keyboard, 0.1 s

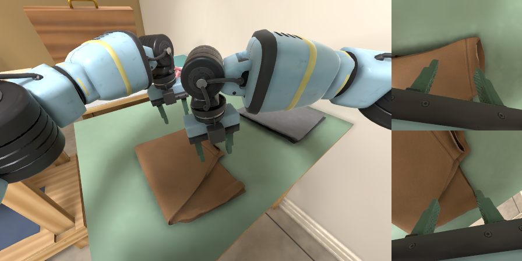R 50 289 267, 18 98 3, 96 -18 22, 62. L -65 287 428, 17 98 6, 96 -18 22, 62. Base. Head -9 39. Camera 385, 0 63 78, 100 0 0

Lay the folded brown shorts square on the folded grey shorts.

R> s6 e3 L> a3 f1 s2 e4
